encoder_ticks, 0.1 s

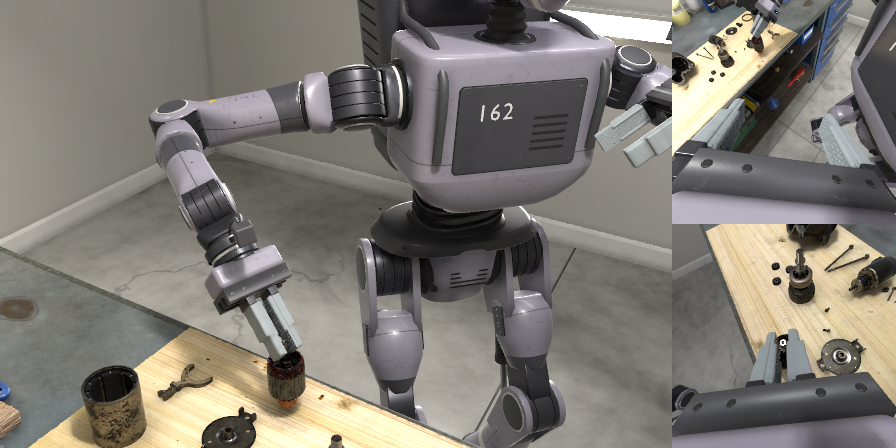R joints 121 111 -124 116 -82 43 -25, 410 -443 110, 70 34 -63, 42 -91 -2, 14. L joints 69 29 -34 116 -75 87 -27, 347 38 308, -8 -79 -61, -95 25 -20, 94. Torso joints 370. Camera 1074 -551 662, -84 22 -49, 25 97 1
3425,3316,637,3372,1120,2535,1759,14,2833,2381,1659,3367,1200,3035,1743,94,370

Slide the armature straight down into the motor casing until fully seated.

3421,3323,707,3385,1116,2583,1800,0,2833,2382,1660,3367,1200,3035,1743,94,371
